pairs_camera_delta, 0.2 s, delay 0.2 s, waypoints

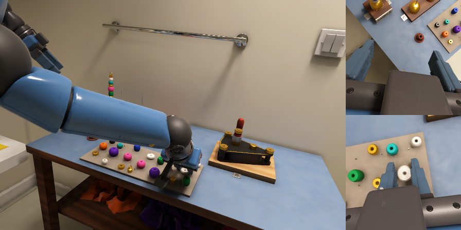R 38 155 644, 16 52 84, 93 22 -31, 26. L -403 -160 752, 52 69 51, 36 36 -86, 94. Camera 399, 10 -93 -36

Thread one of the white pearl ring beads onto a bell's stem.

R: position x=-13 y=-38 z=+10 rotation rx=+0.2 ry=+0.0 rz=+0.0 grip=-26 | L: position x=+0 y=+0 z=+0 rotation rx=+0.3 ry=-0.2 rz=-0.4
